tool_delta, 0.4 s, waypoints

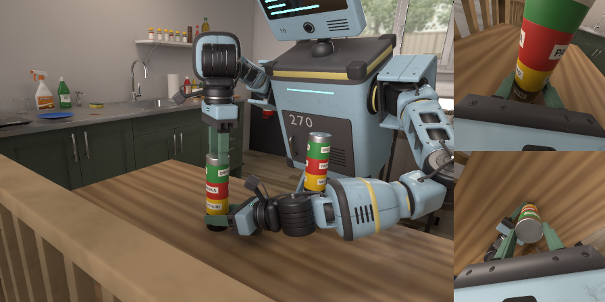R -16 200 646, 0 100 0, -35 0 94, 53. L -18 353 648, -80 29 53, 55 -2 84, 53. Base. Camera 1236, 1 28 96, 100 -2 0

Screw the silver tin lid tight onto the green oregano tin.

R502500500500502603488 L494501501500499501488 B500500500
